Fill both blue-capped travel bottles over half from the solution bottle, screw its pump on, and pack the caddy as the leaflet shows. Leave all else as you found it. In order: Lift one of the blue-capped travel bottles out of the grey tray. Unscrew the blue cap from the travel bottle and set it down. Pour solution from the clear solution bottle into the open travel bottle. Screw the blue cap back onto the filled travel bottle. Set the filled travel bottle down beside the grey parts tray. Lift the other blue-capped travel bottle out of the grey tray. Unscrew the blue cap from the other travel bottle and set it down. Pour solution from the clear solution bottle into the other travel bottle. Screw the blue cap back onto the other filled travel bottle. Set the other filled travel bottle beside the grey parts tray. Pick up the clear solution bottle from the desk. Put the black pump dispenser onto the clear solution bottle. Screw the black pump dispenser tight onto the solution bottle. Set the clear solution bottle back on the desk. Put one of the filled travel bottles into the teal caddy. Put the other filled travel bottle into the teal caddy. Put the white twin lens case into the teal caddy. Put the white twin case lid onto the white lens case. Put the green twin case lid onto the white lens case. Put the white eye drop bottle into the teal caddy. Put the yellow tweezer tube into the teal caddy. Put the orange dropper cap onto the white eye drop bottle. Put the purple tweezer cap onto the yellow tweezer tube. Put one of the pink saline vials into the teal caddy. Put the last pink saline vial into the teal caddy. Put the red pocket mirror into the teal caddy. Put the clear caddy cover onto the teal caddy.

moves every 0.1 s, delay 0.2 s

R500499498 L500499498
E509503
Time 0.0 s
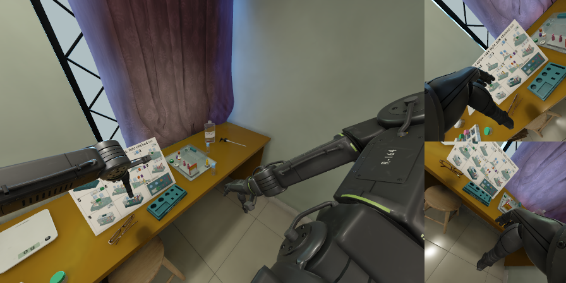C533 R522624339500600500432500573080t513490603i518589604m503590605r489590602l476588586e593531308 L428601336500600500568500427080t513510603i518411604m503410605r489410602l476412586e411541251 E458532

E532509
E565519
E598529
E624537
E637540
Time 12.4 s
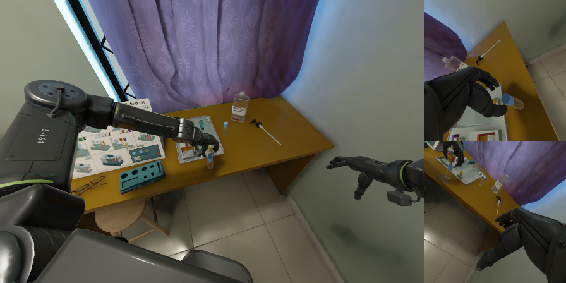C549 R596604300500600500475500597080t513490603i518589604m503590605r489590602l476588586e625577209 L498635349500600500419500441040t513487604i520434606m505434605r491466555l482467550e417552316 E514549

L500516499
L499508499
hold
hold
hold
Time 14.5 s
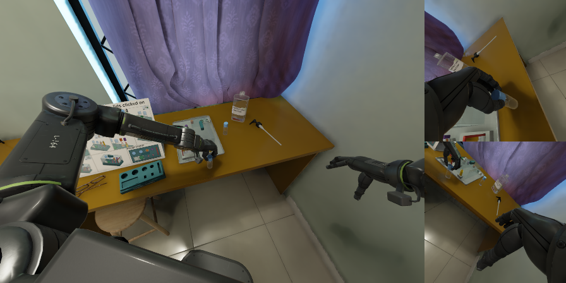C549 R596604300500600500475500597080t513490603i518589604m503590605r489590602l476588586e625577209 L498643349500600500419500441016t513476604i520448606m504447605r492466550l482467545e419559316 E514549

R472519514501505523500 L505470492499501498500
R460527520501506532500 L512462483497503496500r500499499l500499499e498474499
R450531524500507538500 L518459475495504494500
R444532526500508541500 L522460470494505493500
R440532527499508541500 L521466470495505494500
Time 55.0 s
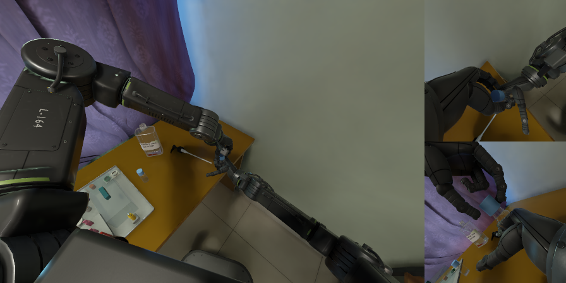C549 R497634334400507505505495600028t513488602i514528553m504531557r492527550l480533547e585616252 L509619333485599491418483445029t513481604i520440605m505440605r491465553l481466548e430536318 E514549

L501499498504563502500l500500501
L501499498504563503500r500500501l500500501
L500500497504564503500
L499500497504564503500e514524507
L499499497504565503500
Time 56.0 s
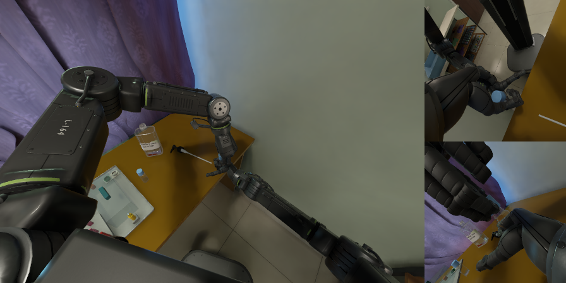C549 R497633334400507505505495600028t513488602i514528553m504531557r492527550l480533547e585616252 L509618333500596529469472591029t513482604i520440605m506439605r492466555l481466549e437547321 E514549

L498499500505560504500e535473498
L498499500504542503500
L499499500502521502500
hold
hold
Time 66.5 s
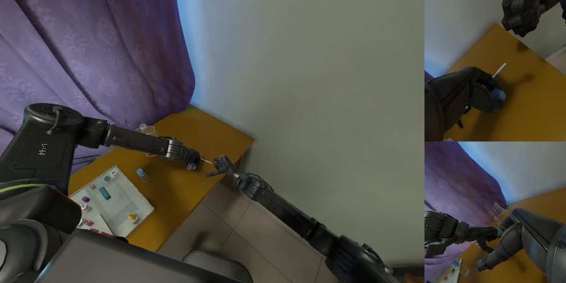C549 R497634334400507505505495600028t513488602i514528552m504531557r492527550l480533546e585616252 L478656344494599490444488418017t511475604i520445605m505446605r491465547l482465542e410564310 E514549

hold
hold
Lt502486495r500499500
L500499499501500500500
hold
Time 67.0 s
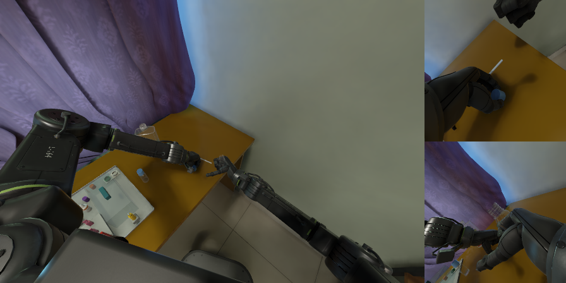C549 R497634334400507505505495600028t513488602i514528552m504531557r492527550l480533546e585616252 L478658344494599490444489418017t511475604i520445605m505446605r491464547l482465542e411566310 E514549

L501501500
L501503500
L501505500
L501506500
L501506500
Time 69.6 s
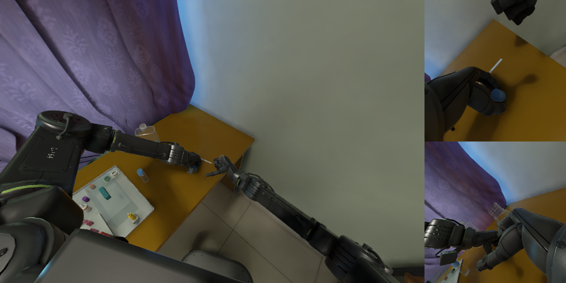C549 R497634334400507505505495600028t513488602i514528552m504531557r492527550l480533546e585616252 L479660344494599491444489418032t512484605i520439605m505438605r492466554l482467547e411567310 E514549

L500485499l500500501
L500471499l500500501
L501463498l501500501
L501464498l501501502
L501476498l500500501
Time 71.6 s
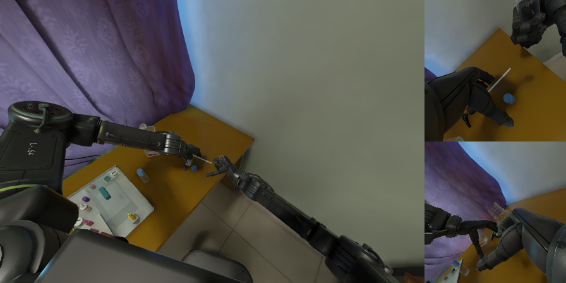C549 R497634334400507505505495600028t513488602i514528552m504531557r492527550l480533546e585616252 L478646344494599491444489418080t513510603i518411604m503410606r489414603l477418589e407560309 E514549

hold
hold
hold
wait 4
L491496489499496496500
L481493479497492491500e471501477
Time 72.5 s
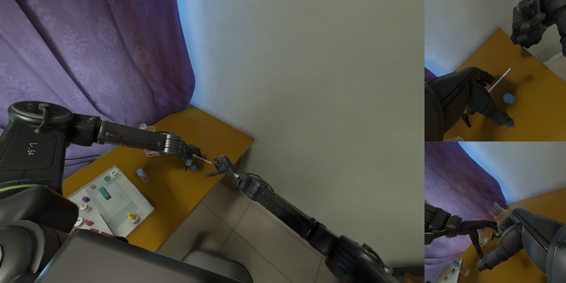C549 R497634334400507505505495600028t513488602i514528552m504531557r492527550l480533546e585616252 L478646344494599491444489418080t513510603i518411604m503410605r489410602l476413586e407560309 E514549

L467490467495486484500e453501458
L456488460493482479500e445501441
L446488462492478475500e442498426
L440488469492475472500
L436490479492474470500
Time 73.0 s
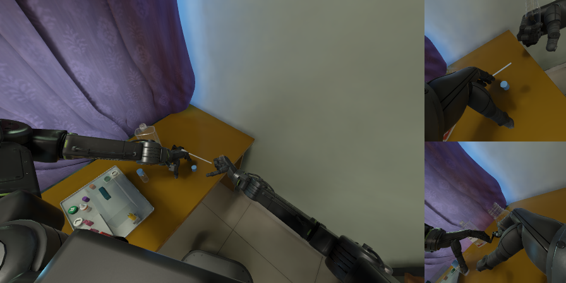C549 R497634334400507505505495600028t513488602i514528552m504531557r492527550l480533546e585616252 L467642333516598486458494410080t513510603i518411604m503410605r489410602l476412586e393560296 E514549

L436491487493475470500
L450493494496481477500
Re500499501 L466495501499487485500e495487481
Re500499501 L478497504501492492500e500485499
Re500499502 L484498504501495495500e502484508
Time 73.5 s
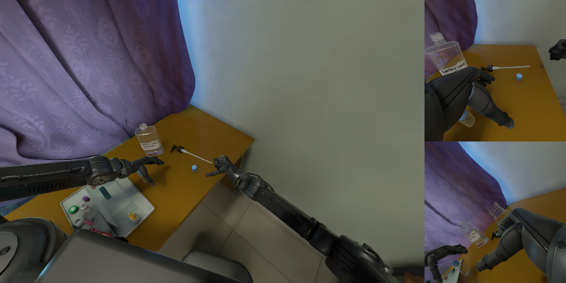C549 R498633334400507505505495600028t513488602i514528552m504531557r492527550l480533546e585616253 L443638326558581490489496401080t513510603i517411604m503410605r489410602l476412586e377557264 E514549

L487498503500496495500e502487507
L489498501500496494500e502491505
L489498501500496494500e502494503
L488498501500496495500
L488498501500496495500
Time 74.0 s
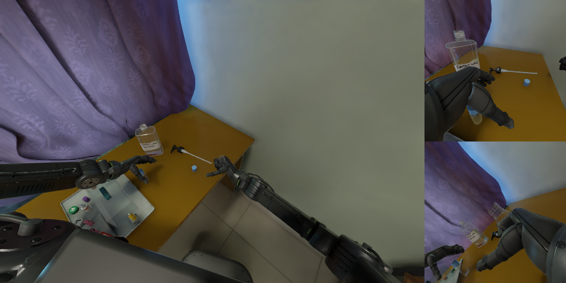C549 R497634334400507505505495600028t513488602i514528552m504531557r492527550l480533546e585616253 L437638328566575495497497400080t513510603i517411604m503410605r489410602l476412586e377552264 E514549

L488497502500496495500
L482497505500495492500
L466495513501491486500
L450494522502488480500
L442492531503488478500
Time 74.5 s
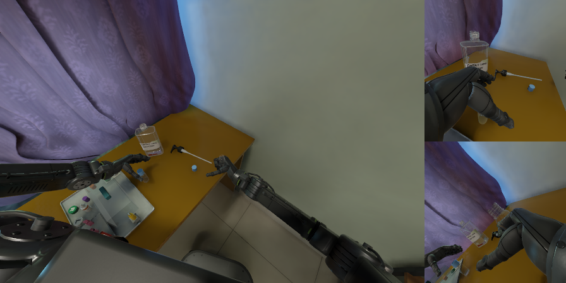C549 R497634334400507505505495600028t513488602i514528552m504531557r492527550l480533546e585616253 L428636331575566502505497400080t513510603i517411604m503410605r489410602l476412586e377550265 E514549

L443492538504490478500
L448493545504492480500
L454494550505494481500
L463496554505496484500
L475499552504498488500
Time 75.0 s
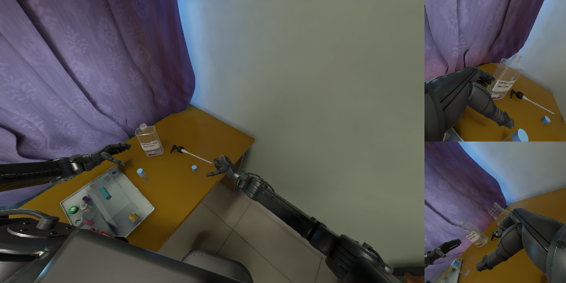C549 R498634334400507505505495600028t513488602i514528552m504531557r492527550l480533546e586616253 L406632347590541515517498401080t513510603i517411604m503410605r489410602l476412586e378558268 E514549

L494502541503498492500
L508504528
L511502514501499498500
hold
L502499501
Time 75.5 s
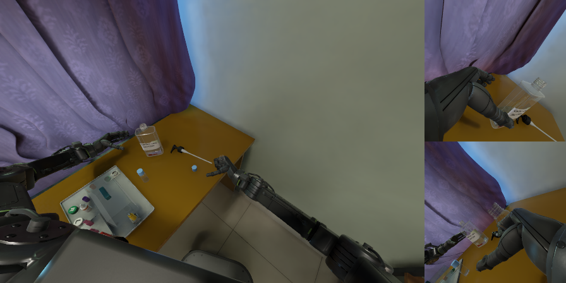C549 R498634334400507505505495600028t513488602i514528552m504531557r492527550l480533546e586616252 L400632365595526518519500402080t513510603i517411604m503410605r489410602l476412586e386578279 E514549

hold
hold
hold
hold
hold
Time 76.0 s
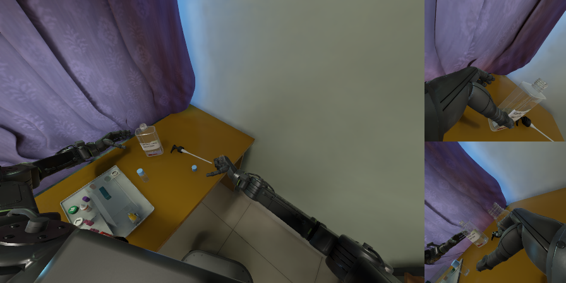C549 R498634334400507505505495600028t513488602i514528552m504531557r492527550l480533546e586616253 L400632366595526518519500402080t513510603i517411604m503410605r489410602l476412586e388580280 E514549

hold
hold
hold
hold
hold
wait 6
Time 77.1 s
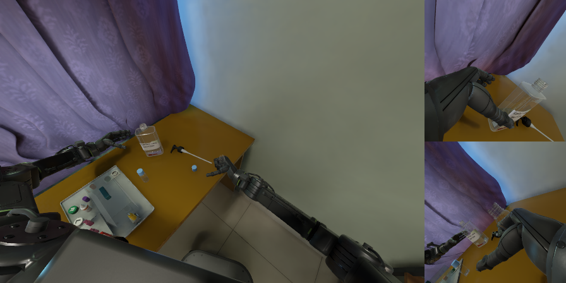C549 R498634334400507505505495600028t513488602i514528552m504531557r492527550l480533546e586616253 L400632366595526518519500402080t513510603i517411604m503410605r489410602l476412586e388579280 E514549

hold
hold
hold
hold
hold
hold
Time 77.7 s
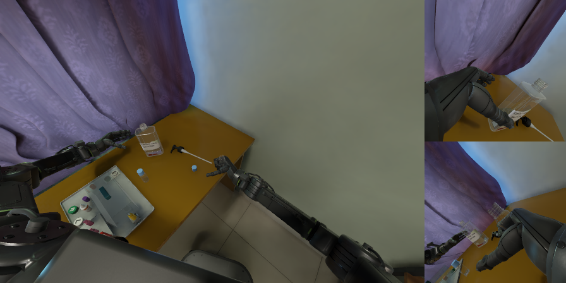C549 R498634334400507505505495600028t513488602i514528552m504531557r492527550l480533546e586616253 L400632366595526518519500402080t513510603i517411604m503410605r489410602l476412586e388579280 E514549

hold
hold
hold
hold
hold
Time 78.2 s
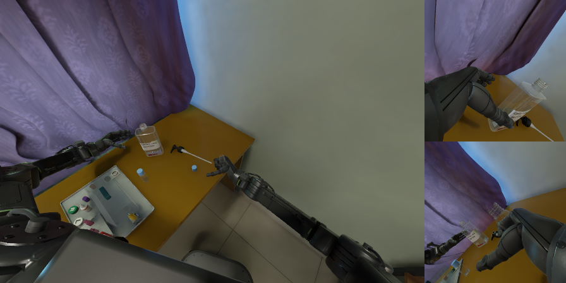C549 R498634334400507505505495600028t513488602i514528552m504531557r492527550l480533546e586616253 L400632366595526518519500402080t513510603i517411604m503410605r489410602l476412586e388579280 E514549

hold
hold
L515503500500497500500t499493501i500507501m500505500r500506500l500503502
L529506501500495501500
L538508502500495501500m500505500r500506500l500504502
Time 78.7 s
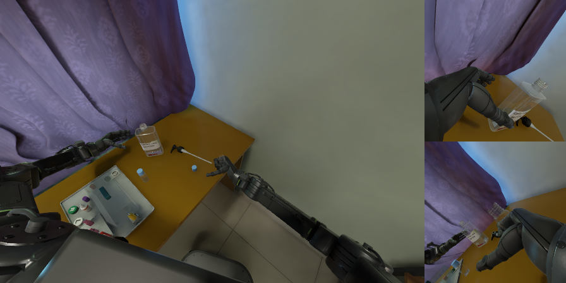C549 R498634334400507505505495600028t513488602i514528552m504531557r492527550l480533546e585616253 L400632366595526518519500402080t513510603i517411604m503410605r489410602l476412586e388579280 E514549

L539509504m500501500r500503500
L537509506500498500500t500492501i500503501m500502500l500502501
L536508507t501500500i500501500m500503500
L533508507t500501500
L529506506i500499500
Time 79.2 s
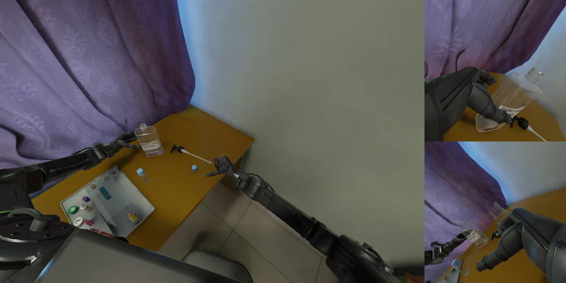C549 R498634334400507505505495600028t513488602i514528552m504531557r492527550l480533546e585616253 L415636368594526524525500403072t512502605i517419606m503416605r489417602l476417588e387579279 E514549

L520504503i500499500
hold
hold
L501499499
hold
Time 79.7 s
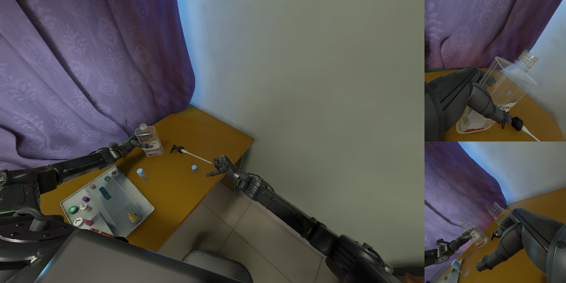C549 R497634334400507505505495600028t513488602i514528552m504531557r492527550l480533546e585616253 L425639371593526524525500403071t512503605i517419606m503418605r489417602l476418589e389583280 E514549

hold
hold
Lt500495500i500505500m500506500r500507500l500503501
Lt500489500i500510500m500511500r500512500l500508503
Lt500489500i500511500m500512500r500513500l500508503
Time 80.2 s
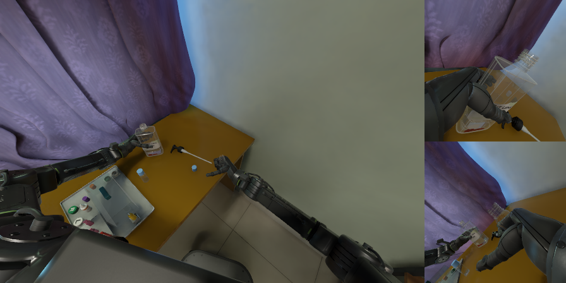C549 R497634334400507505505495600028t513488602i514528552m504531557r492527550l480533546e585616253 L425639371593526524525500403071t512503605i517419606m503419605r489418602l476418589e389583280 E514549

Lt500489500i500510500m500512500r500513500l500510502
Lt500489500i500511500m500511500r500511500l500513500
Lt500502500i500504500m500505500r500505500
Lt501497500m500501500r500501500l500502499
Lt501483498i500505499m500502499r500501500l501500500
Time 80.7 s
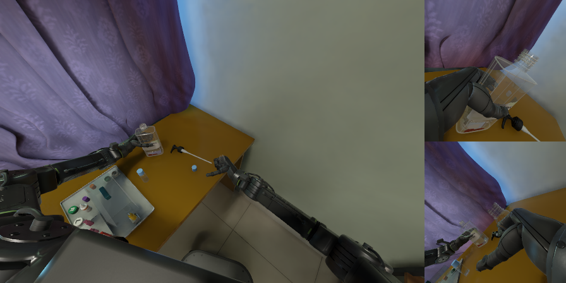C549 R497634334400507505505495600028t513488602i514528552m504531557r492527550l480533546e585616253 L425639371593526524525500403045t512491605i517433606m503434606r489434602l477433592e389583280 E514549

Lt502472495i500510498m500504498r500502500l501501500
Lt502471494i500512498m500506498l500503500
Lt501471493i500515497m500509498r501504499
Li500516497m500510498
hold
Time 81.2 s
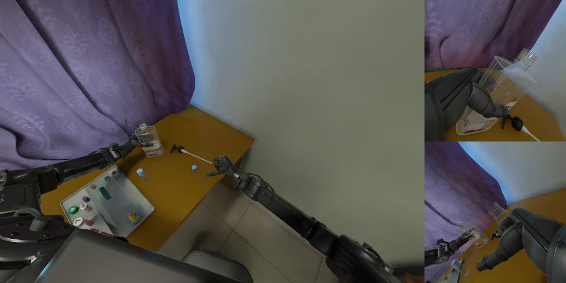C549 R497634334400507505505495600028t513488602i514528552m504531557r492527550l480533546e585616253 L425639371593526524525500403043t513490605i518434605m503434605r489434602l477435592e389583280 E514549

hold
hold
Li500512498m500509498r500503500l501500500
Ll501500501
Ll502500501
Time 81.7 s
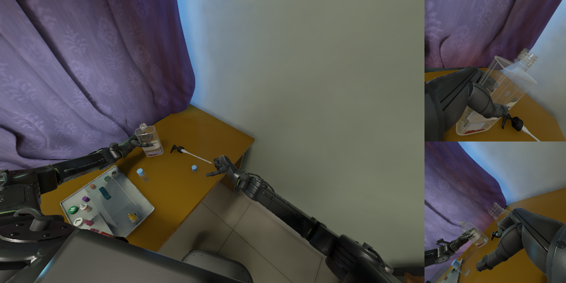C549 R497634334400507505505495600028t513488602i514528552m504531557r492527550l480533546e585616253 L425639371593526524525500403043t513490604i518435605m503435605r490435602l477436591e389583280 E514549

Ll501502501
hold
Li499511498l499501499
hold
hold
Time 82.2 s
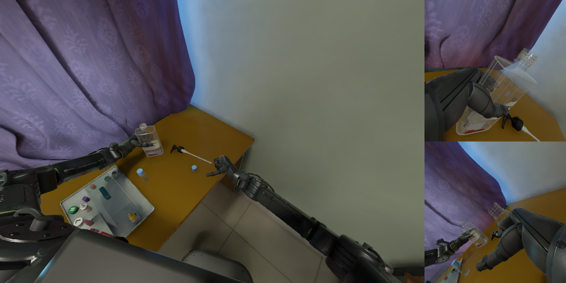C549 R497634334400507505505495600028t513488602i514528552m504531557r492527550l480533546e585616253 L425639371593526524525500403043t513490604i518434605m503434605r490434602l478435593e389583280 E514549

hold
R504499499498502497500 L508487497502498501500
R508498499496505494500 L516475495504495501500
R511497498494507491500 L530466492507492502500
R512497498493508490500 L541468488509489503500e489494481
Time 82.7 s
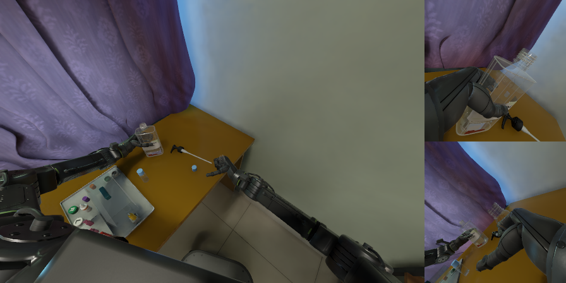C549 R498634334401509506506496600028t513488602i514528552m504531557r492527550l480533546e587615252 L427637371593526526527501404043t513489604i517434605m503434605r489434602l477435591e387581278 E514549

R512497499493508489500 L550478486510488504500e497512482
R513497500493508489500 L555488486510487505500
R513497500493508489500e516485508 L556495486510487505500
R513498499492508489500e515484509 L556497486510486506500
R512497499493508489500e513484510 L556498485510486507500
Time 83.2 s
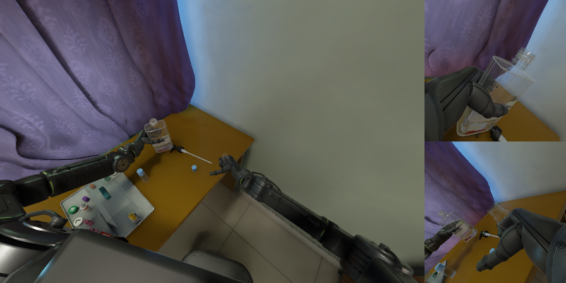C549 R503633335404524516517504599028t513488602i514528552m504531557r492527550l480533546e592612252 L443627368586526543541515410043t513489604i517434605m503434605r489434602l477435591e385583272 E514549

R512497499493508489500e510485510 L557499486509486507500
R512497499492508489500e508486510 L557499486509486507500
R512497500492508488500 L558498487509486507500
R512497500492508488500 L558498486509486508500
R512497500493508489500 L557498487509486508500
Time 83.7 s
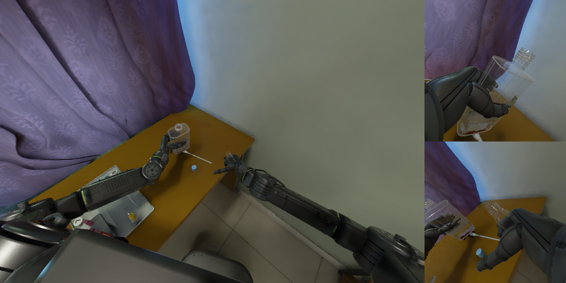C549 R508633335412542524530511595028t513488602i514528552m504531557r492527550l480533546e598606256 L467627363572525564557531424043t513489604i517434605m503434605r489435602l477435591e396603270 E514549

R510498500494507490500 L553497487510487509500
R508498500495506492500 L547497488510489509500l500501501
R504498499496503495500 L534494490511493511500l500502501e535514506
L520493493511496512500l500503501
R500499499 L510492495512499514500l500503500
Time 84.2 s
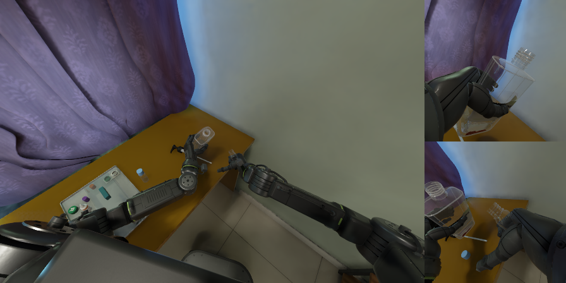C549 R513633336423557528543515589028t513488602i514528552m504531557r492527550l480533546e599602259 L491626358554523581565549443043t514489604i517433605m503434605r489435602l477435592e420620270 E514549

L505492496512500514500
L504491496512501514500t499472493l500499499
L503491496512500514500
L503491497512500514500
L503491497512500514500
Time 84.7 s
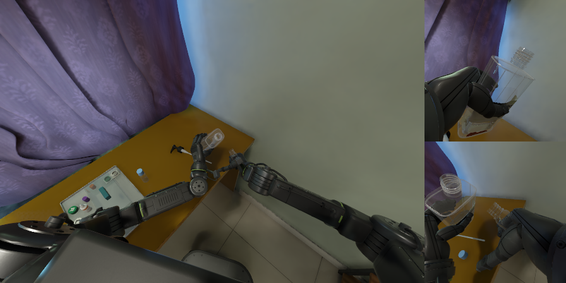C549 R514633336425560527544516588028t513488602i514528552m504531557r492527550l480533546e599601260 L496623356547518586555571455043t515489604i517433605m503434605r489435602l477436592e424621273 E514549

L503491496512500514500
L503490496512500514500
L503490496512500514500
L503490497511500514500
L502492497510500512500
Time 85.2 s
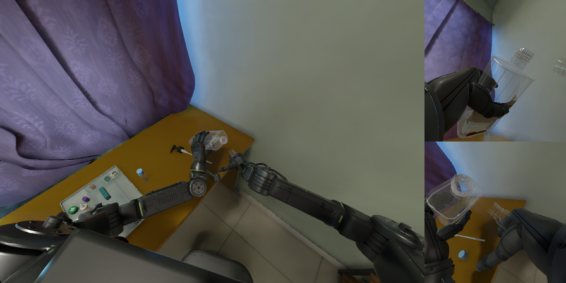C549 R514633336425560527544516588028t513488602i514528552m504531557r492527550l480533546e599601260 L498619355543512590536589471043t515489604i517433605m503434605r489435602l477435591e423619275 E514549

L501493498508500510500
L501495498505501506500
hold
hold
hold
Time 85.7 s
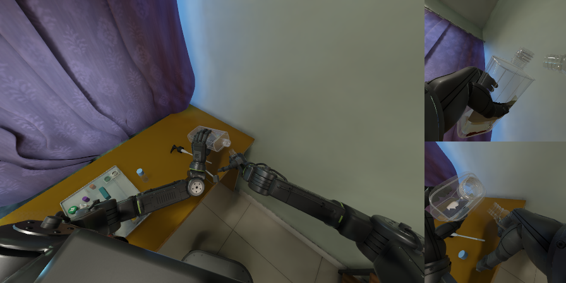C549 R514633336424560527544516588028t513488602i514528552m504531557r492527550l480533546e599601260 L499616355542507591522596483043t515489604i517433605m503434605r489435602l477435591e421618277 E514549

L501499499502499503500
L501500499504499506500e500497506
L502500498506499507500
L501500498506499508500
L501499499506499508500
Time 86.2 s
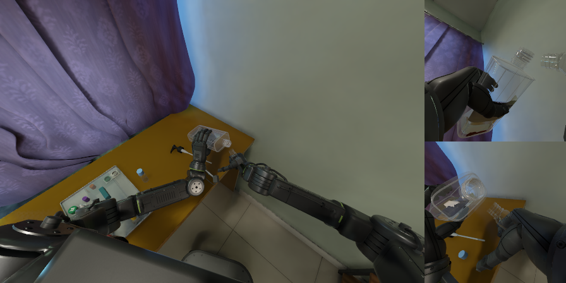C549 R514633336424560527544516588028t513488602i514528552m504531557r492527550l480533546e599601260 L499616355541507591519597485043t515489604i517433605m503434605r489435602l477435591e421617277 E514549

L501498499506500508500
L501498499506500507500
L501498499506500507500
L500498499504500505500
hold
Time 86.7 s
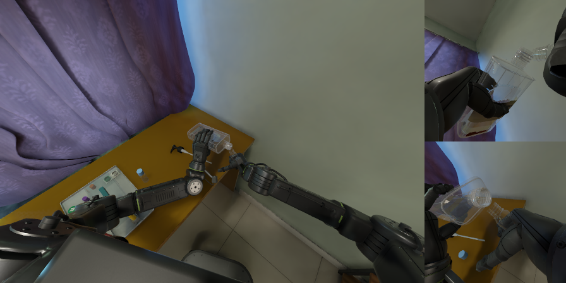C549 R514633336424560527544516588028t513488602i514528552m504531557r492527550l480533546e599601260 L499616354540503592508600494043t515489604i517433605m503434605r489435602l477435591e420616279 E514549

hold
hold
L500498498501500501500
hold
L500497499502500502500
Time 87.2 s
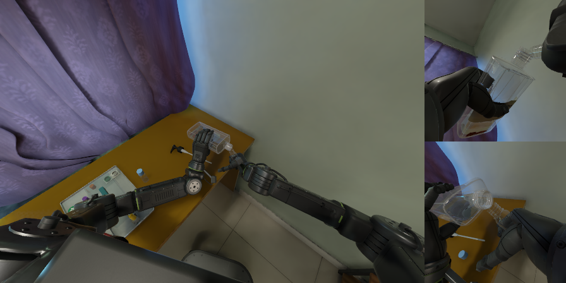C549 R514633336424560527544516588028t513488602i514528552m504531557r492527550l480533546e599601260 L499616354540502592503600497043t515489604i517433605m503434605r489435602l477435591e420616280 E514549

L500496499503500503500
L500496499503500503500
L501496498503500503500
L501496498502500503500
hold
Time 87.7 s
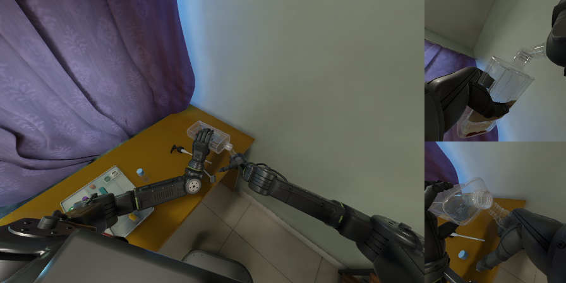C549 R514633336424559527544516588028t513488602i514528552m504531557r492527550l480533546e599601260 L499615354539500592501600500043t515489604i517433605m503434605r489435602l477435591e419615280 E514549

L500498499501500501500
hold
hold
hold
hold
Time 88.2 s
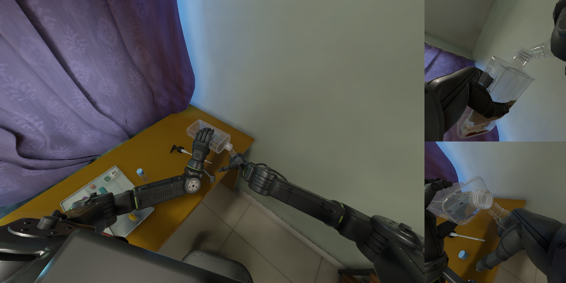C549 R514633336424559528544516588028t513488602i514528552m504531557r492527550l480533546e599601260 L500614354539499592498600501043t515489604i516433605m502434605r489435602l477435591e419615280 E514549

hold
hold
L500498499501499502500
L500497499502499503500
L500496499502500503500
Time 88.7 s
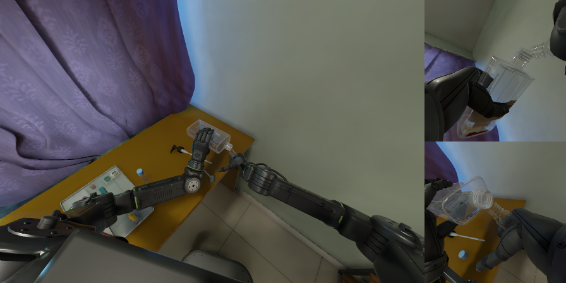C549 R514633336424559527544516588028t513488602i514528552m504531557r492527550l480533546e599601260 L500614354539499592498600501043t515489604i516433605m502434605r489435602l477435591e419615280 E514549

L500496499502500502500
L500497498502500502500
hold
hold
L500499499
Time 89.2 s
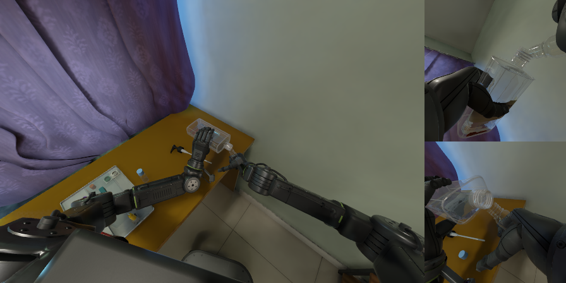C549 R514633336424559527544516588028t513488602i514528552m504531557r492527550l480533546e599601260 L500613354539499592495600504043t515489604i516433605m502434605r489435602l477435591e418614281 E514549

hold
hold
hold
hold
hold
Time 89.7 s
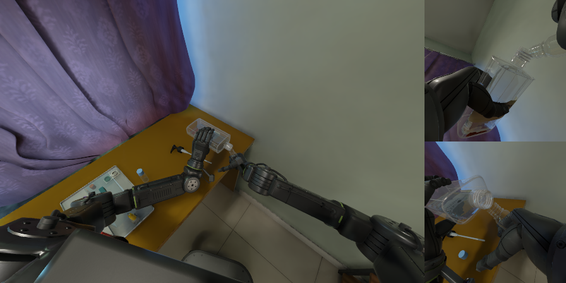C549 R514633336424559527544516588028t513488602i514528552m504531557r492527550l480533546e599601260 L499613354539498592495600504042t515489604i516433605m502434605r489435602l477435591e418614281 E514549

hold
hold
L500498499501500501500
hold
hold
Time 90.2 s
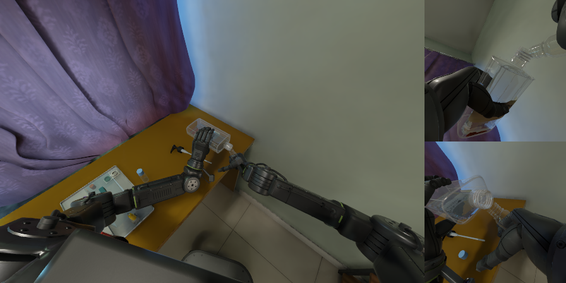C549 R514633336424559527544516588028t513488602i514528552m504531557r492527550l480533546e599601260 L499613354539498592495600504042t515489604i516433605m502434605r489435602l477435591e418614281 E514549

hold
hold
hold
L500498499501500501500
hold
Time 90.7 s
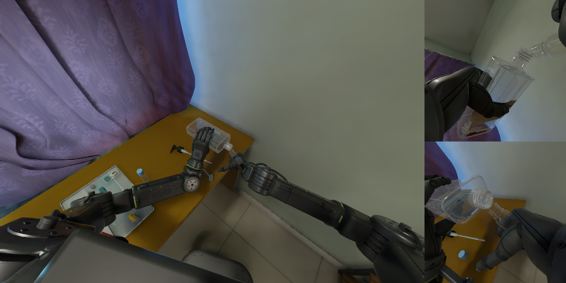C549 R514633336424560527544516588028t513488602i514528552m504531557r492527550l480533546e599601260 L499612354539498592494600505043t515489604i516433605m502434605r489435602l477435591e418614281 E514549

hold
hold
hold
hold
L501499498501500501500
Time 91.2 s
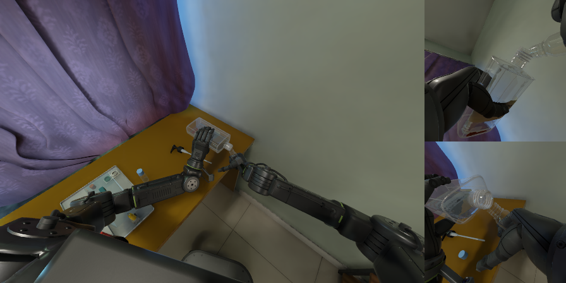C549 R514633336424560527544516588028t513488602i514528552m504531557r492527550l480533546e599601260 L499612354539498592493600505043t515489604i517433605m502434605r489435602l477435591e418614281 E514549

L501498498
hold
hold
L500499499
hold
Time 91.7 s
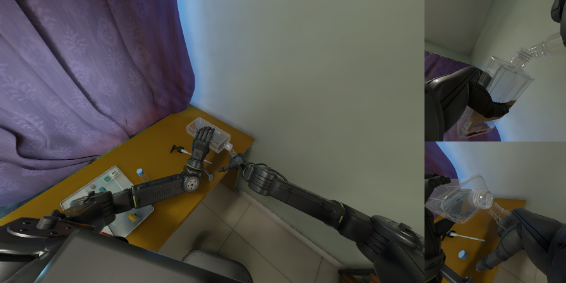C549 R514633336424559528544516588028t513488602i514528552m504531557r492527550l480533546e599601260 L500612354539497592493600506043t515489604i516433605m502434605r489435602l477435591e418614281 E514549

hold
hold
hold
L500498499501500501500
hold
